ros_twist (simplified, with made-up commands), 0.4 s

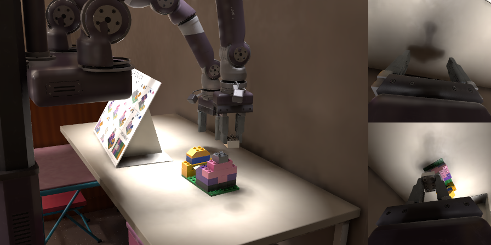R 373 -263 158, 1 -1 -100, -95 30 -1, 30. L 503 39 73, 0 0 -100, -2 100 0, 94. Base. Camera -232 -1086 481, 47 84 -27, 88 -48 2

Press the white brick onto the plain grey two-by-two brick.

right_twist: {linear: {x: -0.022, y: 0.066, z: -0.033}, angular: {x: 0.01, y: -0.01, z: 0.69}}
right_gripper: {position: 0.020}
left_twist: {linear: {x: 0.000, y: 0.000, z: 0.000}, angular: {x: 0.00, y: 0.00, z: 0.00}}
left_gripper: {position: 0.094}
cmd_vel: {linear: {x: 0.000, y: 0.000}, angular: {z: 0.000}}
